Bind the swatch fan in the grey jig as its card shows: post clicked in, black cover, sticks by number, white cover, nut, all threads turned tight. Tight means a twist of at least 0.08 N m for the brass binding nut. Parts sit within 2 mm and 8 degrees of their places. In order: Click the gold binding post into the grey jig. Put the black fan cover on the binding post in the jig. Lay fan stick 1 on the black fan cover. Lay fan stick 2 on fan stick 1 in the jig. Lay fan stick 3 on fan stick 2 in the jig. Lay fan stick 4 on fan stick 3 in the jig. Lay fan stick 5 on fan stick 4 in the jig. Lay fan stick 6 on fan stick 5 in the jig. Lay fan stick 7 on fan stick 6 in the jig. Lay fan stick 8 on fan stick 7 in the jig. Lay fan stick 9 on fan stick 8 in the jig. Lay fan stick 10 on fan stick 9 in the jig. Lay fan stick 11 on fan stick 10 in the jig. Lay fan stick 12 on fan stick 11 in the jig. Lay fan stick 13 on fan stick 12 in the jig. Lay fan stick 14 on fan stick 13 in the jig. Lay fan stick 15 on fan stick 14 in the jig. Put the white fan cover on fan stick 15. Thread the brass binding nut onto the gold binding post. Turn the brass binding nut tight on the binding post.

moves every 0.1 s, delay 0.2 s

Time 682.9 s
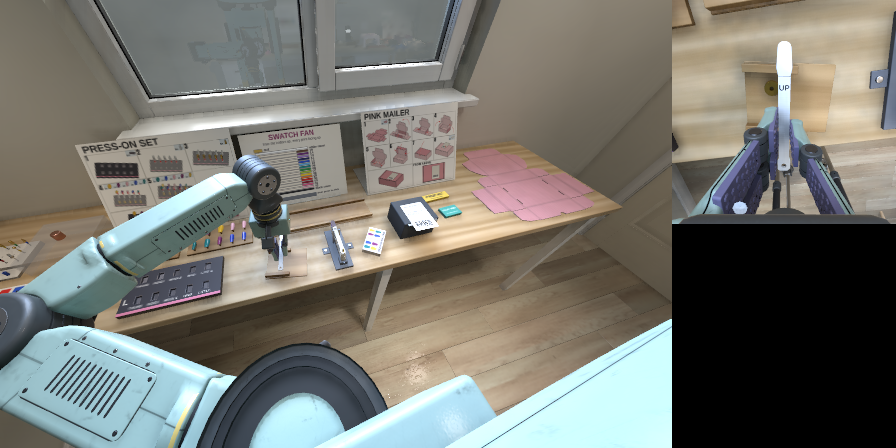C548 R464622342500600500599500515010e408568273

R548498517500496500500
R551500518500496500500
R550502518500496499500
R546504516501496499500
R535507513501496499500
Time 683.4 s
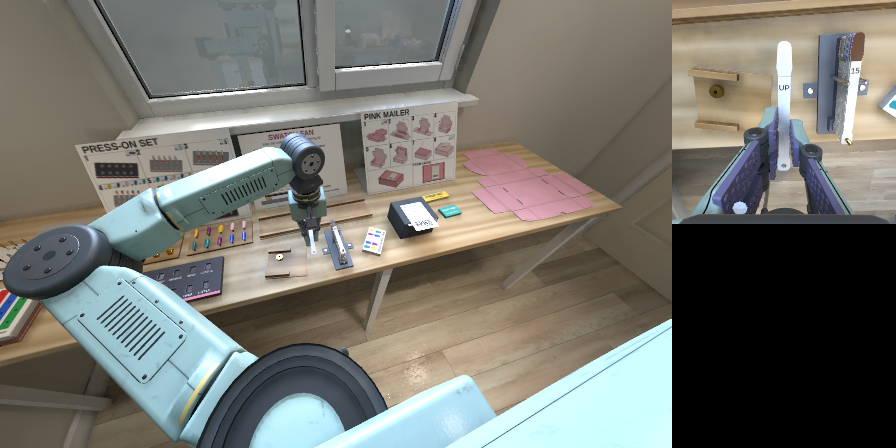C548 R489619351499600499597501522010e420564298

R522510508
R511510504500498500500
hold
hold
hold
